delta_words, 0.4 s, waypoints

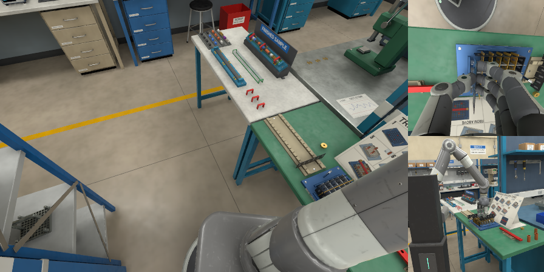R 571 699 153, -4 99 11, -36 -12 93, 0, tips 0 -10 174, 30 8 178, 0 8 178, -30 8 178. Base. Camera 815, 0 81 58, 100 0 0

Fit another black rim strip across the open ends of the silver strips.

R down 53 tipnear 1t500524486i500486494m500485493r500486494 B500500500
